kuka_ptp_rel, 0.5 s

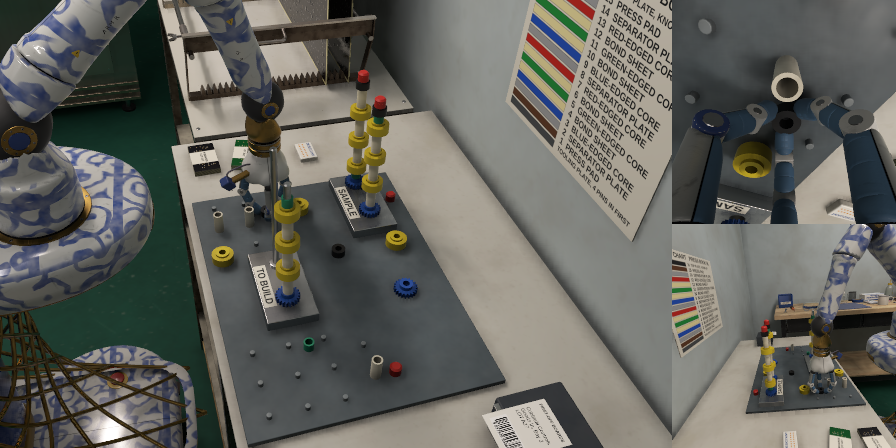R joints -20 43 -3 118 5 19 -79, 439 118 25, 0 0 -100, -4 100 0, 19, tips 0 -15 146, 16 10 147, -17 10 146. Torso joints 508. Base. Camera 313 -898 913, 19 72 -67, 97 -22 4

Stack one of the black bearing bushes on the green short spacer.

PTP_REL {A1 0.89, A2 -7.85, A3 -0.44, A4 0.87, A5 -1.22, A6 6.96, A7 -0.15}
GRIP(4.9)
